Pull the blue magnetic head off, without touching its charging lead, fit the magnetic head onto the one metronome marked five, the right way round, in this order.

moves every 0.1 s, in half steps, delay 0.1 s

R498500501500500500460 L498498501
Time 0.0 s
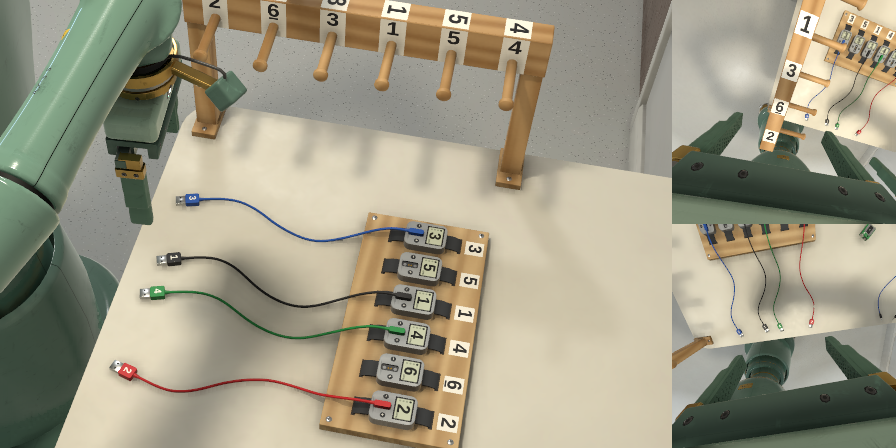C552 R461710432501600500487500401110e427675371 L488694501500600501487501401110e466649570

R512508505499500498460
R535522511499502498460
R557538517500502496460 L500500500
R570548521499502494460
R577552525499502494484
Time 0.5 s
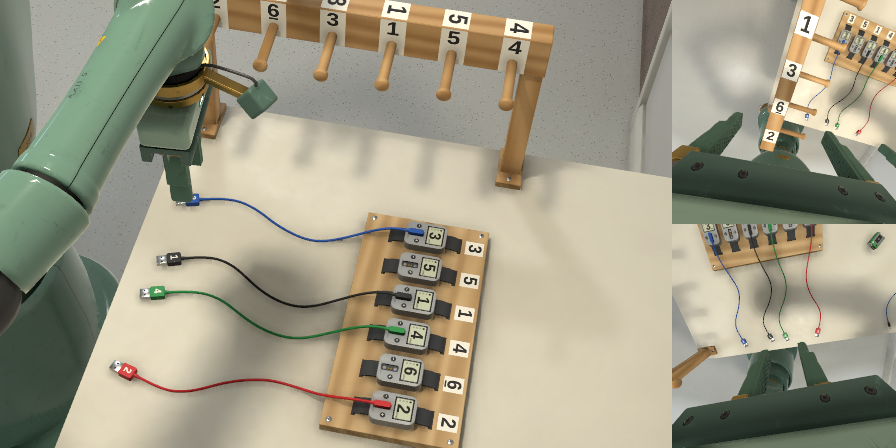C552 R470716435503600500486500401028e432676374 L488694501500600501487501401110e466649570

R582554526499502494500
R581556525501504493500
R581554525501504493500
R581554525498502492500
R579554526498502492500
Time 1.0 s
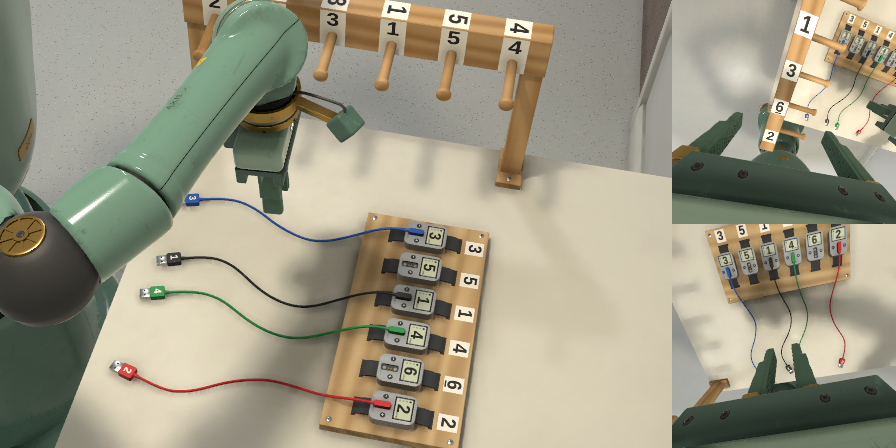C552 R492731441507600499483500401022e445683384 L488694501500600501487501401110e466649570

R579554526500502491500
R581552525500502491500
R581554525500504491500
R581554525e534540559
R577550525501502493500
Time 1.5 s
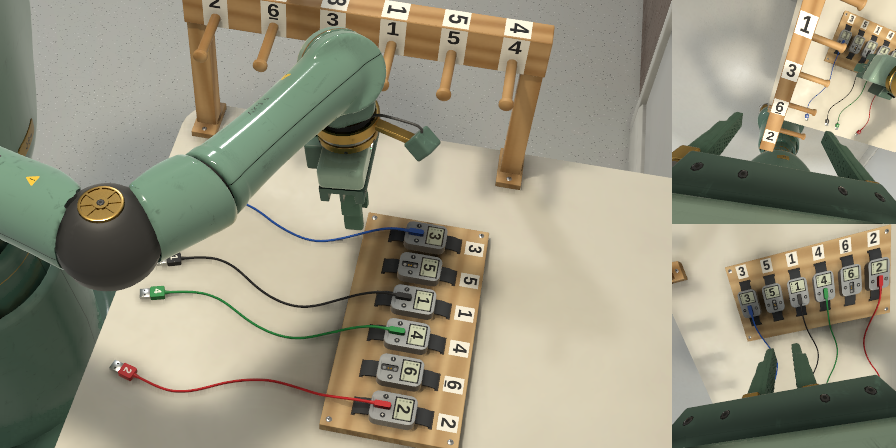C552 R515746447512599497480499402022e456691398 L488694501500600501487501401110e466649570

R571548523500502491500
R560538518498502492500
R543526513
R525514509
R509504504
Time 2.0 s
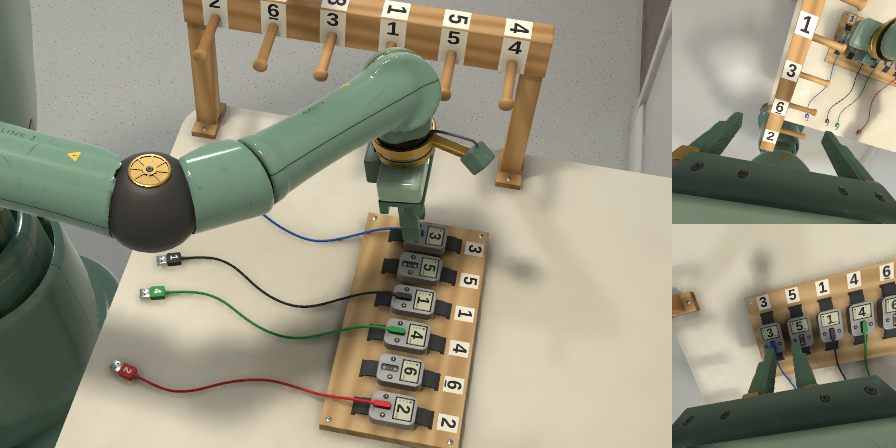C552 R531757452516599496479499402022e462698414 L488694501500600501487501401110e466649570

R501500502501500497500
hold
hold
R501506506
R504518516
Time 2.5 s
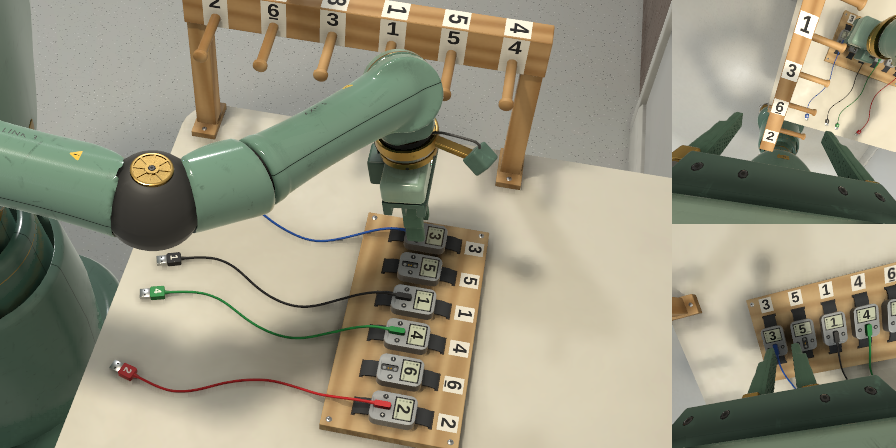C552 R532757452517599496479500402022e463699415 L488694501500600501487501401110e466649570

R506524520
R505522513
R501518506
R499512503
R500506500
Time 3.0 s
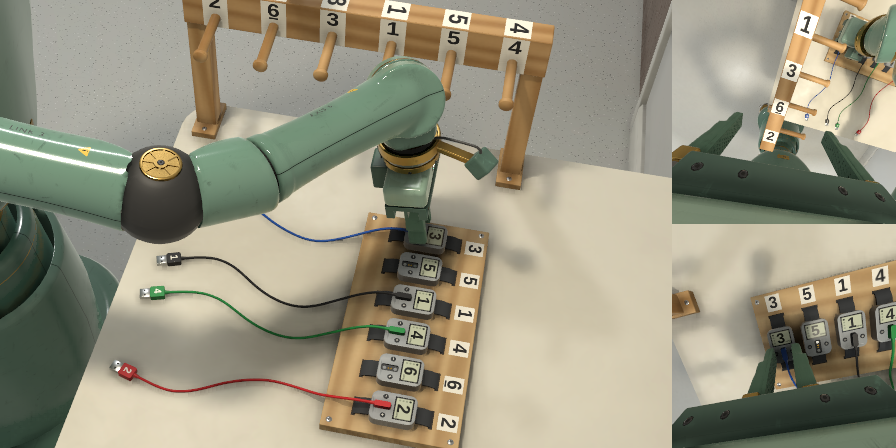C552 R533763456517599496479500402022e463702419 L488694501500600501487501401110e466649570

R500502500
hold
R498498501500500500484
hold
hold
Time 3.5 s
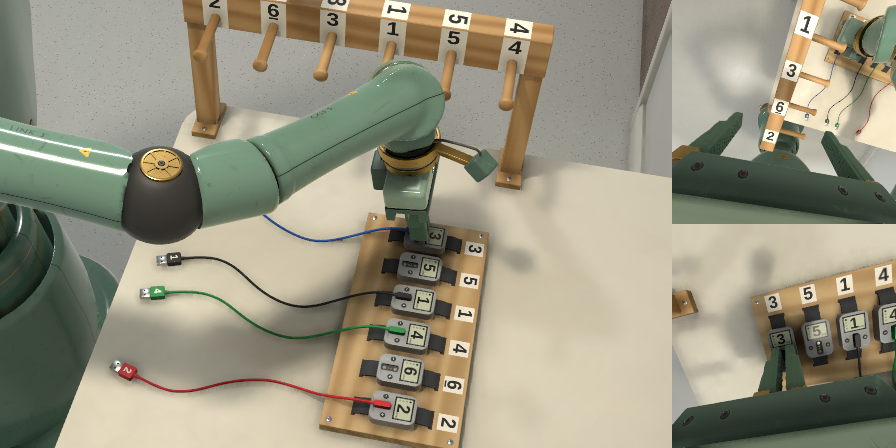C552 R533764456517599496479500402006e463703419 L488694501500600501487501401110e466649570

hold
R500498500500500500497
hold
hold
R497500499500500500506
hold
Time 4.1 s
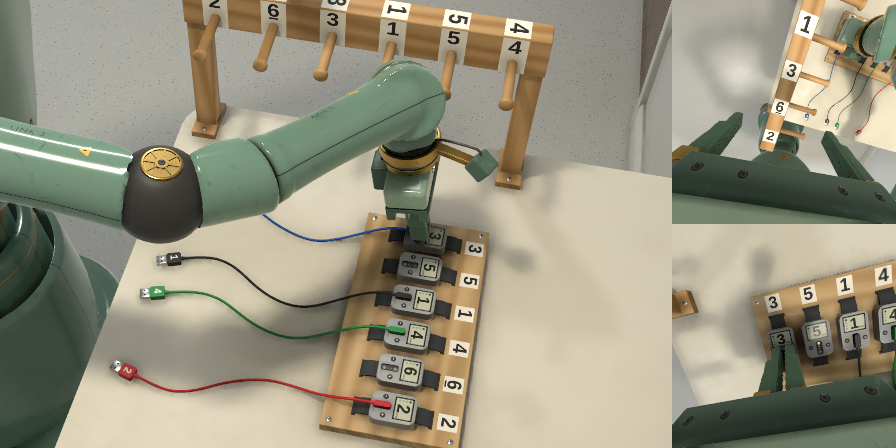C552 R533764456516599496479500402006e463703420 L488694501500600500487501401110e466649570

R500496500
R500490500
R498482496
R496478488
R494482472
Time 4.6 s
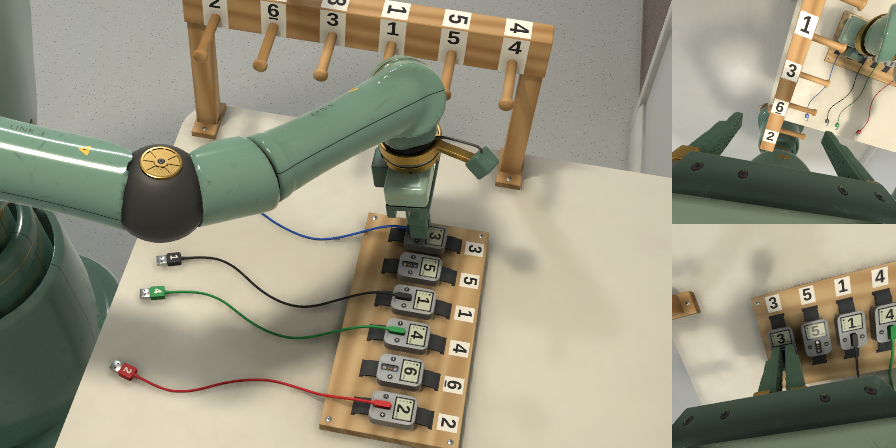C552 R533762455517599496479500402006e463702419 L488694501500600500487500401110e466649570

R490492451
R489500449
R491506462
R493510479
R497512490
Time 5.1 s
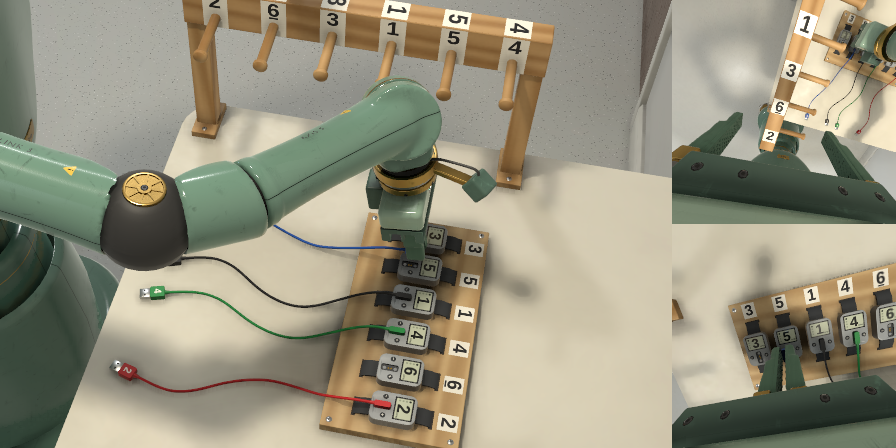C552 R531761445517599496479500402006e461700409 L488694501500600501487501401110e466649570

R499508498
hold
hold
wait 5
R497502499
R498506501
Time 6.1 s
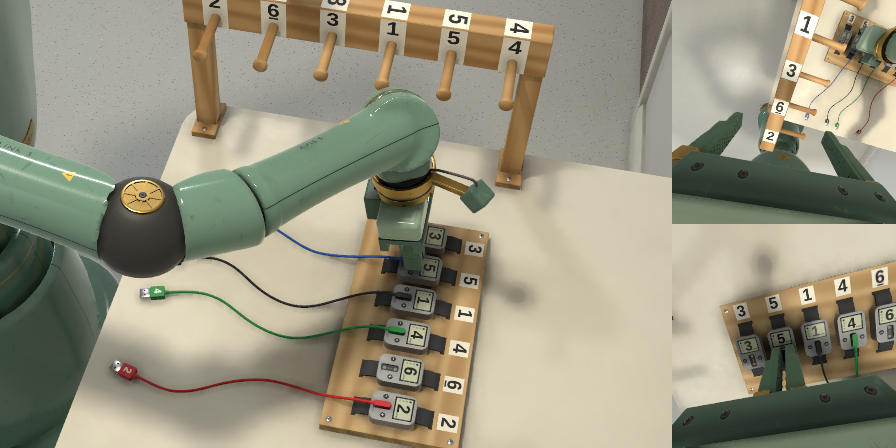C552 R530763444516599496479500402006e460701409 L488694501500600501487501401110e466649570

R498506501
R498504501
hold
hold
hold
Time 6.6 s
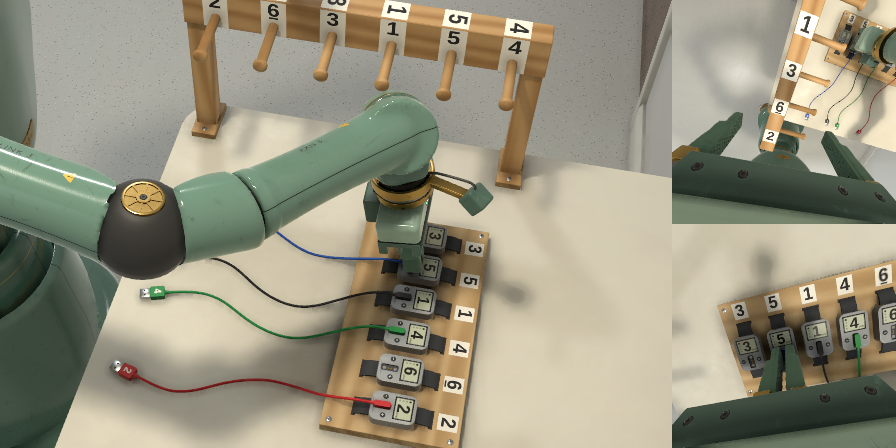C552 R530764444516599496479500402006e460702409 L488694501500600501487501401110e466649570

R500500500500500500516
hold
hold
hold
R497490499
R497476499
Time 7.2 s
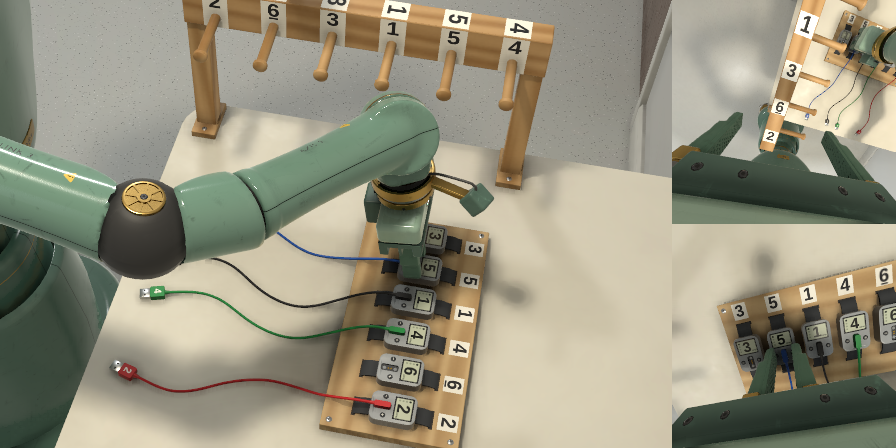C552 R530764444516599496479500402022e460702409 L488694501500600501487501401110e466649570

R498458501499500498540e499484494
R500440500499500498540
R500430500500500500530
R497426499
R497442499
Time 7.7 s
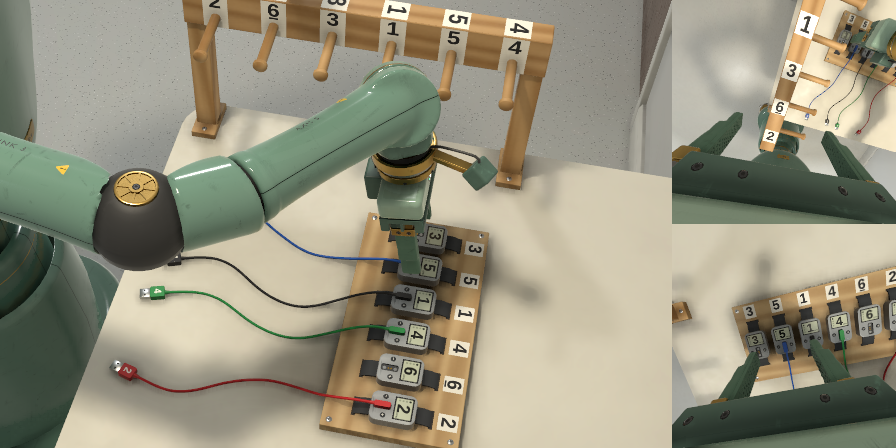C552 R530752444517598496479500402070e460696408 L488694501500600501487501401110e466649570

R498470501
hold
hold
hold
hold
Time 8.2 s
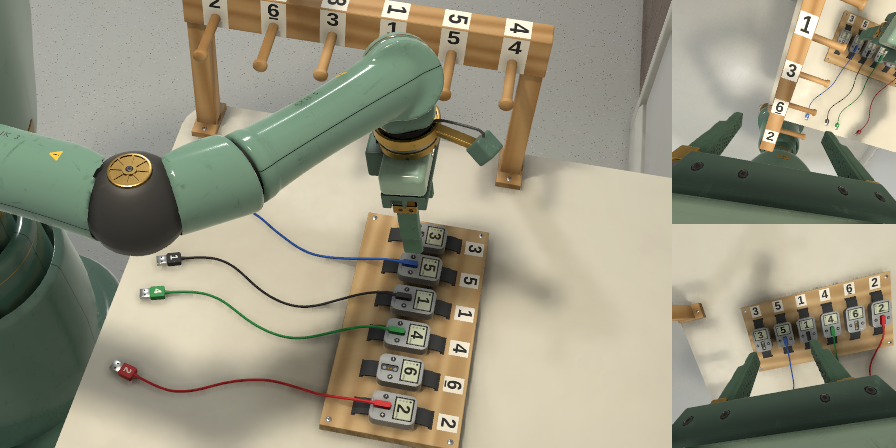C552 R530744444517598496479500402070e460691407 L488694501500600501487501401110e466649570

hold
hold
hold
hold
hold
